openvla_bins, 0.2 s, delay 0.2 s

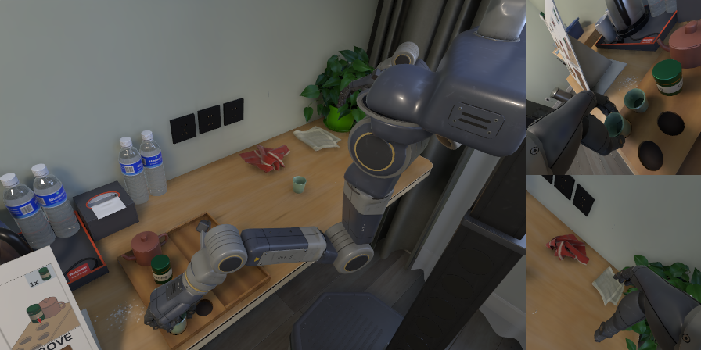R 320 -230 1128, -4 79 61, -72 -44 53, 96, tips 15 -12 123, 21 106 124, 4 106 125, -13 107 122, -28 104 102. L -188 304 689, -4 79 61, 96 -14 25, 37, tips 15 -19 124, 24 -71 125, 6 -72 125, -10 -42 56, -22 -41 51. Base. Camera 1472, 4 -79 -61

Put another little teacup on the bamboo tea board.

128 128 128 128 128 128 255 128 128 128 128 128 128 128 128 128 128 128 128 128 128 128 128 128 128 128 128 128 60 128 128 128 128 128 128 128 128 128 128 128 128 128 128 128 128 128 128
